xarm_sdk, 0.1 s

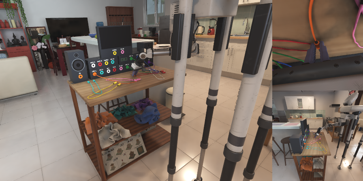R 761 -31 818, 52 7 -85, -14 99 0, 13. Base. Camera -313 671 1209, 77 -51 -39, -57 -82 -5
arm.set_servo_cartesian([761.2, -31.1, 818.3, 180.0, 31.6, -172.1])
arm.set_gripper_position(97)
base.move(0.0, 0.0, 0.0)

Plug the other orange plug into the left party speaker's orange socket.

arm.set_servo_cartesian([747.1, -28.3, 836.3, 180.0, 31.7, -172.0])
arm.set_gripper_position(2)
base.move(0.2, 0.0, 0.0)
